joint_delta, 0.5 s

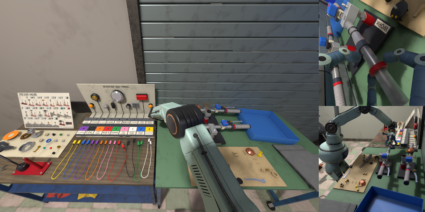R joints -21 55 72 -54 83 -43, 556 12 119, -1 -84 -55, -1 55 -84, 44, tips 0 -30 133, 26 15 132, -26 15 133. Torso joints 279. Base. Camera 58 207 740, 77 -2 -64, -3 -100 0

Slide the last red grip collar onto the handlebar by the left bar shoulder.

R462525444513551498501t500500500i500500500m500500500 B500500500
